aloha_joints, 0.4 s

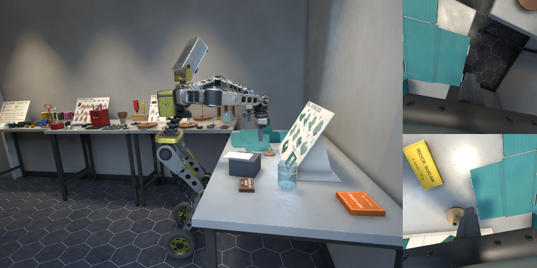R joints 92 57 -100 91 91 -82 36, 475 -317 76, -1 1 -100, 4 100 1, 0. L joints 108 43 -124 87 105 -70 36, 500 258 76, 1 0 -100, 5 100 0, 0. Torso joints 347. Base. Camera 221 -1571 418, -5 97 -23, 100 4 -6
[1.876, 0.742, -2.156, 1.521, 1.824, -1.214, 0.622, 0.00, 1.604, 0.996, -1.737, 1.592, 1.594, -1.434, 0.634, 0.00, 0.347, 0.000, 0.000, 0.000]

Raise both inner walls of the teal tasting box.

[1.737, 0.728, -2.141, 1.483, 1.746, -1.126, 0.634, 0.00, 1.491, 0.966, -1.762, 1.556, 1.528, -1.318, 0.633, 0.00, 0.348, 0.000, 0.000, 0.000]
